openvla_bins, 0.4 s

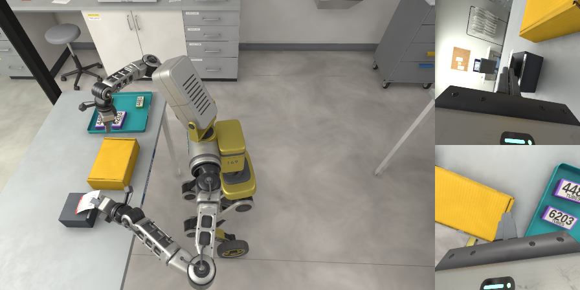R -503 -72 1236, -17 70 69, -52 -66 54, 0. L -461 214 1016, -85 -17 50, 32 60 74, 0. Base. Camera 1049, -2 -62 -78

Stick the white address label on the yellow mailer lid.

128 129 127 128 128 128 1 132 56 164 127 138 124 0 128 128 128
